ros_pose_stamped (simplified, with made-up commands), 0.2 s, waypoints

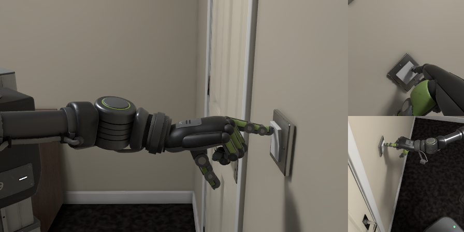R 518 222 1159, 47 44 -77, 56 52 64, 67, tips 16 -2 113, 27 120 98, 6 42 70, -11 38 65, -24 37 61. Camera 819 -239 1404, -67 69 -29, 72 70 0
pose: {position: {x: 0.5183, y: 0.2224, z: 1.1594}, orientation: {x: 0.377, y: 0.861, z: 0.313, w: 0.137}}
gripper: {position: 0.0670}
thumb: {thumb_x: 0.0161, thumb_y: -0.0019, thumb_z: 0.1133}
index: {index_x: 0.0268, index_y: 0.1203, index_z: 0.0984}
middle: {middle_x: 0.0056, middle_y: 0.0423, middle_z: 0.0696}
ring: {ring_x: -0.0113, ring_y: 0.0385, ring_z: 0.0649}
little: {little_x: -0.0240, little_y: 0.0373, little_z: 0.0606}

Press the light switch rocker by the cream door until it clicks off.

pose: {position: {x: 0.5222, y: 0.2261, z: 1.1593}, orientation: {x: 0.377, y: 0.861, z: 0.313, w: 0.137}}
gripper: {position: 0.0689}
thumb: {thumb_x: 0.0161, thumb_y: -0.0020, thumb_z: 0.1133}
index: {index_x: 0.0274, index_y: 0.1248, index_z: 0.0950}
middle: {middle_x: 0.0056, middle_y: 0.0416, middle_z: 0.0697}
ring: {ring_x: -0.0114, ring_y: 0.0385, ring_z: 0.0649}
little: {little_x: -0.0236, little_y: 0.0372, little_z: 0.0606}
